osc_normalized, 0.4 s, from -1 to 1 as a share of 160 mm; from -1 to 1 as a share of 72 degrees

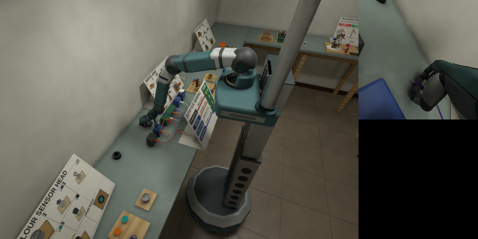R 621 -54 -1, 3 -18 -98, 99 14 0, 0, tips 18 35 105, 19 55 106, 7 45 63. Base. Camera 119 848 1043, 19 -69 -70, -96 -27 0

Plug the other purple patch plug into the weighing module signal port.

[-0.002, -0.002, 0.111, 0.001, 0.003, -0.003, 1.00, 0.000, 0.000, 0.000, 0.000, 0.000, 0.000, 0.000, 0.000, 0.000, 0.000, 0.000, 0.000]
